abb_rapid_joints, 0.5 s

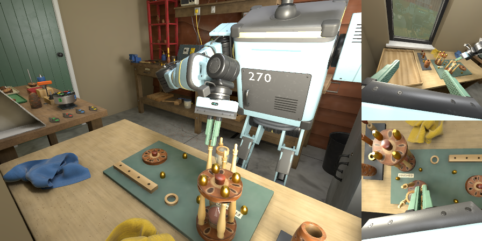R joints 92 20 -70 102 -127 96 61, 530 -40 950, 36 7 -93, 21 -98 0, 6. L joints -31 41 89 132 -62 62 -26, 297 482 1145, 87 -37 -32, -38 -92 3, 110. Torso joints 439. Base. Camera 962 191 1230, -72 -57 -40, -62 79 -1
T_ROB_R: MoveAbsJ [92.1,19.8,-70.1,102.3,-126.5,96.0,60.7], vmax, fine, tool0;
T_ROB_R: g_MoveTo 6.3;
T_ROB_L: MoveAbsJ [-30.6,41.5,88.8,132.3,-62.2,61.5,-26.2], vmax, fine, tool0;
T_ROB_L: g_MoveTo 110.0;
Set_torso [439.0];
Set_base [0.0,0.0,0.0];

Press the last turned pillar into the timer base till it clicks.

T_ROB_R: MoveAbsJ [90.8,20.1,-70.9,102.0,-127.8,94.6,60.6], vmax, fine, tool0;
T_ROB_R: g_MoveTo 0.4;
Set_base [-0.1,-0.1,0.0];
